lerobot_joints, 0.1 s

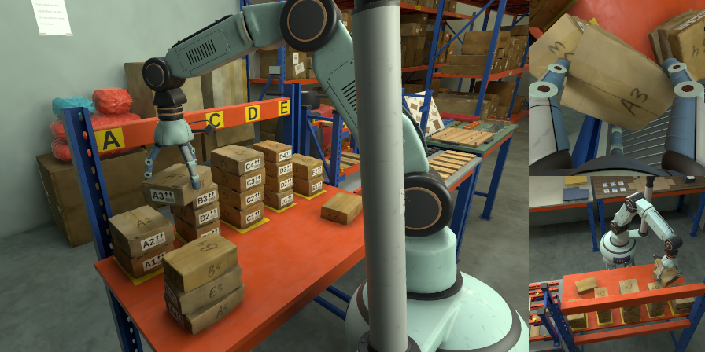R joints -27 20 82 -5 70 -92, 462 226 254, -1 -1 -100, -50 87 0, 135, tips 0 -76 148, 67 38 148, -64 36 148. Torso joints 239. Base. Camera -238 573 545, 68 -63 -37, -68 -73 -2
{"j1.pos": -26.7, "j2.pos": 19.9, "j3.pos": 82.5, "j4.pos": -4.7, "j5.pos": 69.9, "j6.pos": -91.8, "grip.pos": 95, "thumb_x.pos": 0.0, "thumb_y.pos": -76.1, "thumb_z.pos": 147.5, "index_x.pos": 67.1, "index_y.pos": 37.5, "index_z.pos": 147.8, "middle_x.pos": -64.4, "middle_y.pos": 36.5, "middle_z.pos": 147.5, "t1.pos": 239.1, "forward.pos": 0.0, "left.pos": 0.0, "turn_left.pos": 0.0}

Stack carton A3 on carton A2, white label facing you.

{"j1.pos": -28.3, "j2.pos": 26.9, "j3.pos": 71.7, "j4.pos": -4.8, "j5.pos": 73.2, "j6.pos": -112.9, "grip.pos": 85, "thumb_x.pos": 0.0, "thumb_y.pos": -68.0, "thumb_z.pos": 149.5, "index_x.pos": 57.2, "index_y.pos": 31.8, "index_z.pos": 150.8, "middle_x.pos": -53.1, "middle_y.pos": 30.2, "middle_z.pos": 150.2, "t1.pos": 239.1, "forward.pos": 0.0, "left.pos": -0.1, "turn_left.pos": 0.0}
